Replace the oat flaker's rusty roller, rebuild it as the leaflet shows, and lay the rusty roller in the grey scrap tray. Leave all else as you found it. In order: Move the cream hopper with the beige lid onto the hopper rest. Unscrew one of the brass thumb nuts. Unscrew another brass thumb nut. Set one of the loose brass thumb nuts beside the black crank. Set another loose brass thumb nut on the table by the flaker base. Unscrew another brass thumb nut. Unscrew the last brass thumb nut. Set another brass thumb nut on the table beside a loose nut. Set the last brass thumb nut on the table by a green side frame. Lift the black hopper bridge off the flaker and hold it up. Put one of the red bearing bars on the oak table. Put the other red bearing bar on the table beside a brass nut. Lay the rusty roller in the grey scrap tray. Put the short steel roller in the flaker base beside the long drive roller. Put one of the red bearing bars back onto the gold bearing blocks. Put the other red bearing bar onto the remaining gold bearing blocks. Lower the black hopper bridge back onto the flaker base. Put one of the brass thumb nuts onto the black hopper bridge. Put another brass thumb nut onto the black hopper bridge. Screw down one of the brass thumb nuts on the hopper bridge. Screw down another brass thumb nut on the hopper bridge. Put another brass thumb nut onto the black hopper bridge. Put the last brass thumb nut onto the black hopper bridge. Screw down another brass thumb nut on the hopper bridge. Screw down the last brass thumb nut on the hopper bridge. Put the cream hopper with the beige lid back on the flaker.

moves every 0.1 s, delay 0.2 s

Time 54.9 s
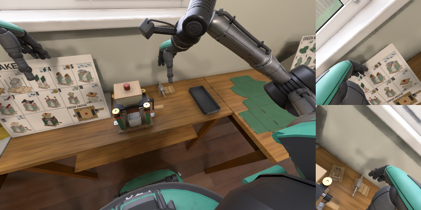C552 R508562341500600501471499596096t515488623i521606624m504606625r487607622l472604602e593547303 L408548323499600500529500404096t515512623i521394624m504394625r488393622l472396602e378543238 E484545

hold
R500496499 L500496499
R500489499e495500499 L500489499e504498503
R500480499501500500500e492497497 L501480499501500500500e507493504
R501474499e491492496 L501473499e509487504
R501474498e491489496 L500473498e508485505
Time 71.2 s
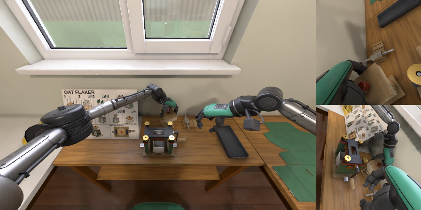C541 R549593319500600500421500561027t515526624i524568626m506568625r490540566l479539560e622561243 L513621366489599507408493462071t516496625i523410626m506410625r490458556l478458551e436561298 E500538

hold
L500500500
L499502501
L500504502501500499500
L500505502
L500505501
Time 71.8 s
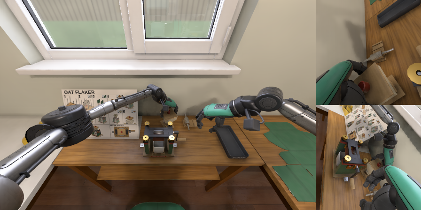C541 R549593319500600500421500561027t515526624i524568626m506568625r490540566l479539560e622561243 L513622367490599508408493462071t516496625i523410626m506410625r490458556l478458551e437561298 E500538

L500505501
L500504501
L500504501
L500505500
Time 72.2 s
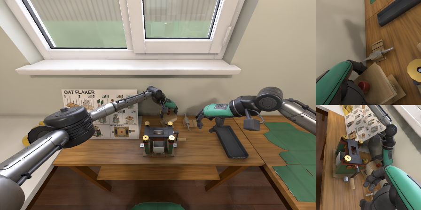C541 R549593319500600500421500561027t515526624i524568626m506568625r490540566l479539560e622561243 L513624367490599508408494462071t516496625i523410626m506410625r490458556l478458551e437562298 E500538

L500505500
L499505500
L500504500
L499503499
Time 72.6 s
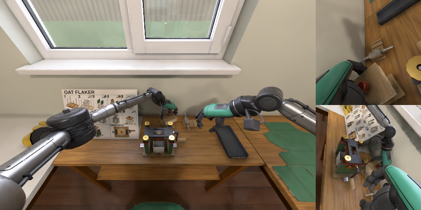C541 R549593319500600500421500561027t515526624i524568626m506568625r490540566l479539560e622561243 L513626368490599508408494462071t516496625i523410626m506410625r490458556l478458551e438563298 E500538

L499503499
L499503500500501500500
hold
L500500500500500500500
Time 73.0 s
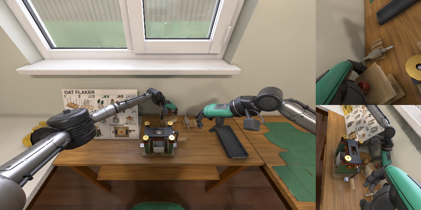C541 R549593319500600500421500561027t515526624i524568626m506568625r490540566l479539560e622561243 L514626368490599508408494462071t516496625i523410626m506410625r490458556l478458551e438564298 E500538

hold
L500500500
hold
hold
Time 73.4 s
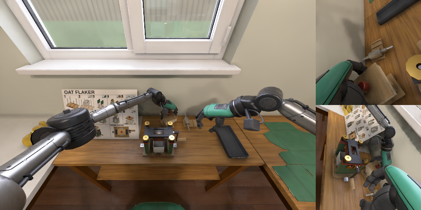C541 R549593319500600500421500561027t515526624i524568626m506568625r490540566l479539560e622561243 L514626368490599508408494462071t516496625i523410626m506410625r490458556l478458551e438563298 E500538

hold
L499499500t500480499i500509500m499511498r500499499
Lt500491500i500504500m500505499
Lt500501500i500499500m501500500r500501500
L500497500t500501500m500499500r500501501
L500487499t500501500i500498500m500498500
L500477499t500501500i500498500m500498500
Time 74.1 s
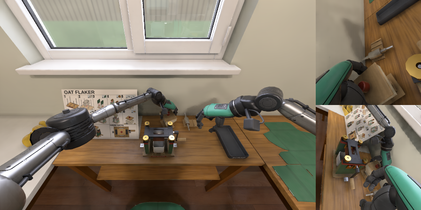C541 R549593319500600500421500561027t515526624i524568626m506568625r490540566l479539560e622561243 L513626368490599508407494463073t516497624i524409625m506409625r490457556l478458551e438563297 E500538

L500471500t500503500i500496500m500496500
L500472500t500510499i500490499m500490500r500502503l501502502
L500483500t499509500i500492500r500501506l500501503
L500494500l501502506
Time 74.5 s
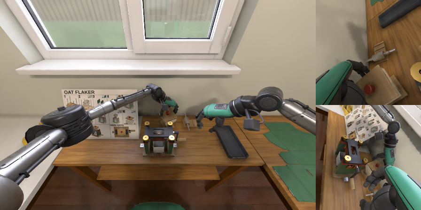C541 R549593319500600500421500561027t515526624i524568626m506568625r490540566l479539560e622561243 L513618368490599509407494462078t516500624i524406625m506406625r490458557l478458551e436561298 E500538

Lr500500503l500500504
Lr500500502l500500502
Lr500500502l500500502
hold
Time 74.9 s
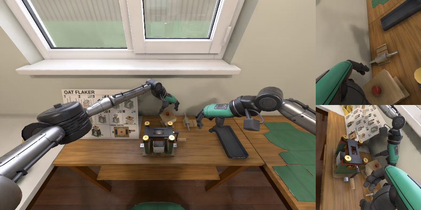C541 R549593319500600500421500561027t515526624i524568626m506568625r490540566l479539560e622561243 L513614368490599509407494463096t515509624i524397625m506398625r490460562l478460556e435559299 E500538

Lr500500502
R497500500 L497498498500499500500t500494500i500505500m500506500r500500502l501501502
R491499501 L493494495499498499500t500488500i500511500m500512500
R479499502 L483487489499496498500t500488500i500511500m500512500
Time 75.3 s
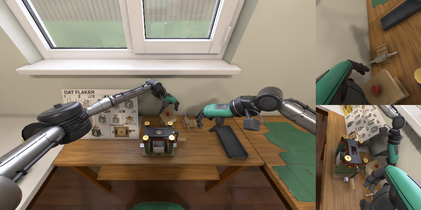C541 R549593319500600500421500561027t515526624i524568626m506568625r490540566l479539560e622561243 L513614368490599508407494463096t515508624i524398625m506398625r490460565l478460558e435559299 E500538

R466500504 L473480482498494498500t500489500i500510500m500512500
R456501504 L465476477498492497500t500488500i500511500m500512500e452492488
R450503505 L461474474497491496500t500487500i500511500m500512500e449490484
R452509505 L458475472497490496500t500489500i500510500m500512500
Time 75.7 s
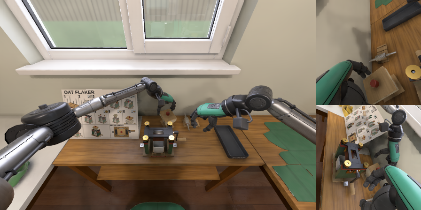C541 R539593320500600500421500561027t515526624i524568626m506568625r490540566l479539560e615571253 L505608362492599506410496456066t515494625i524412626m506413625r490460566l479461560e419557296 E500538

R459516504 L458477471497490497500t500490500i500511500m500512500
R473519503 L460483472497491497500t500491500i500512500m500507500
R488517501 L463496474496492497500t500498500i500506500m500505500
R498512499 L473506481497494498500t500497500i500504500m500503500
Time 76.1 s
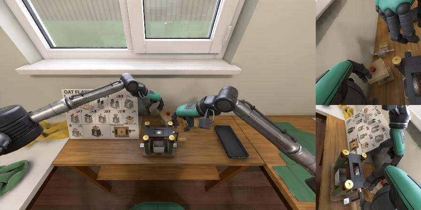C541 R522596322500600500421500561027t515526624i524568626m506568625r490540566l479539560e605578262 L490598351497600504416499445041t515481625i524424626m506426625r490460566l479461560e404554288 E500538

R501506499 L487512491498497499500t500498499i500503499
L497511498t501490498i500506499m500504499r500500498l500499498
L500506500t500499500i500501500m500501500r501500500l500499500
Lt500493499i500503499m500504499r500500499l500500499
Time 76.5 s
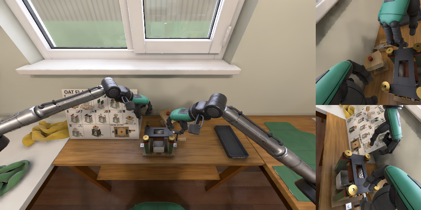C541 R518602323500600500421500561027t515526624i524568626m506568625r490540566l479539560e603581262 L479599343500600501422500438030t515476624i524432626m506432625r490460566l479461560e393555279 E500538

Lt499503501i500497500m500498500r500500501l500500501
Li500498500
R500502500 L500503500
R499507500 L500508501
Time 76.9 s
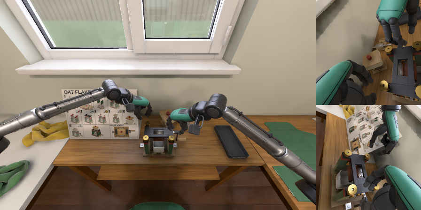C541 R518602322500600500421500561027t515526624i524568626m506568625r490540566l479539560e603581262 L479601343500600500422500438021t515471624i524435625m506435625r490460565l479461559e393555279 E500538

R499512500 L500513501
R500513499 L500514501
R500511499 L499513500
R500508499 L499509500
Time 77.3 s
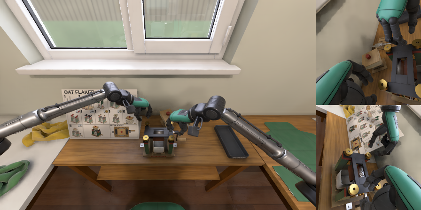C541 R518604322500600500421500561027t515526624i524568626m506568625r490540566l479539560e603582261 L479604343500600500422500438027t515474624i524433625m506432625r490460566l478461560e393556279 E500538

R502504499 L503504498
R505501498 L510501494
R503500490 L517500492e506499506
R497500476 L521500491
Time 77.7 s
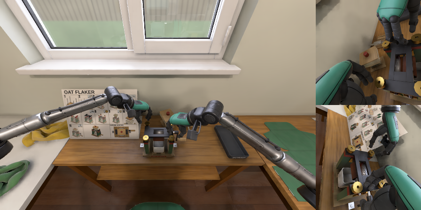C541 R519608322500600500421500561027t515526624i524568626m506568625r490540566l479539560e604582259 L479608343500600500422500438027t515474624i524433625m506432625r490460566l478461560e393558278 E500538

R492500467 L522499491
R488501463 L522499490
R485501478i500487498 L511498482t509489499
R479502506i499491498m502487497 L493498468t511483499
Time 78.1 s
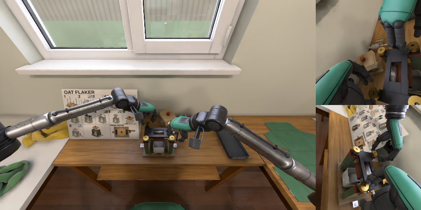C541 R518608315500600501421499561033t515526624i523579627m506569626r490540566l479539560e606582255 L487609340499600500422499438036t508483625i524433625m506432625r490460566l478461560e397558281 E500538

R483499528i500498500m501487497 L478499475t508484498
R495499528i500501500m500495498 L473500501t501497500
R504500523m500501500 L473501520t498502500
R506500523t495506499i500501500 L469501527t497504501m498504500
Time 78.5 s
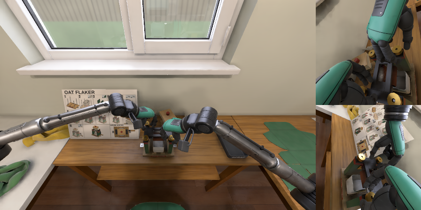C541 R510608316500600500421500561026t515526624i523566625m506567625r490540566l479539560e599586261 L484608332500600501422500438024t517472624i524433625m506432625r490460566l478461560e391558277 E500538

R513499516t494509499 L482503526m496514498
R526499498t496511499 L508503525i497509499m498517497
R524500481t499503500 L527502512i496515498m500505499e523504523
R506499472t501500500 L528498496i499505499m501500500
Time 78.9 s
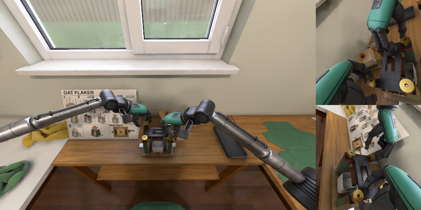C541 R513608324500600500421500561028t515524624i524567625m506568625r490540566l479539560e598584263 L477608339500600500421500439034t515474624i527421626m506429626r490460566l478461560e389557275 E500538

R491499469t501498500 L521498488i500501500m501497500
R484501464 L520498488i501498500
R482501478i501486498 L510498480t510491499m500499500
R478502505i499489498m501488498 L493498467t514485499i500499500
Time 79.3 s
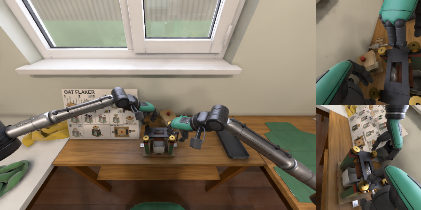C541 R518607315499600501421499562032t515527624i523580627m506569625r490540566l479539560e606581254 L486608340499600500422499438033t506482625i523434625m507433625r490460566l478461560e396558281 E500538

R484499527i500498500m500488498 L479499475t511484498
R495499529i500501500m500496499 L474500502t502497500
R504500524i500503501m501500500 L474501520t497502500
R505500523 L469501527
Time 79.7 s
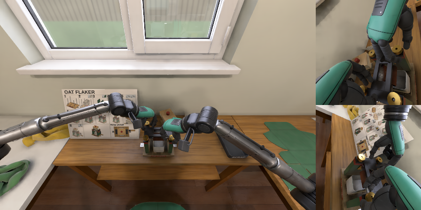C541 R510608316500600500421499561026t515526624i524565625m506567625r490540566l479539560e599586261 L484608332500600501421500438025t518472624i524432625m507432625r490460566l478461560e391558277 E500538

R512500515t495509499 L482503526m497514497
R526500497t497510499 L507504525i497509499m497517496e517500518
R525499481t500503500 L527502512t500500501i496514499m499505499
R506499472t501500500 L529497496i499505500m500499501
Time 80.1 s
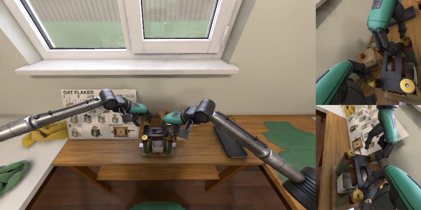C541 R513608323500600500421500561029t515524624i524568626m507567625r490540566l479539560e598584263 L477607339500600500421500439033t515474624i526421626m507430626r490460566l478461560e389556275 E500538

R490500469t501498500 L522498488i500501500
R484501464i501494499 L520499488i501498500
R482501478i501486498 L510499480t510491499m500499500
R478502505i500488498m501487498 L493498466t514484499
